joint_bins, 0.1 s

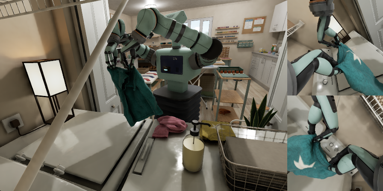R joints 120 38 -92 68 122 -72 55, 584 -8 375, 0 1 -100, 93 37 0, 0, tips 13 28 104, 18 39 104, 4 39 105. L joints 95 46 -53 71 125 -93 22, 567 86 376, 0 0 -100, -60 80 0, 0, tips 12 -31 105, 18 -43 106, 2 -41 107. Torso joints 341. Base. Camera 976 554 470, -68 -65 -35, -67 74 -6

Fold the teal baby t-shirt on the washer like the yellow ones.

128 129 128 130 128 128 129 0 128 128 128 128 128 128 128 128 128 128 128 128 129 128 128 129 0 128 128 128 128 128 128 128 128 128 128 128 128 128
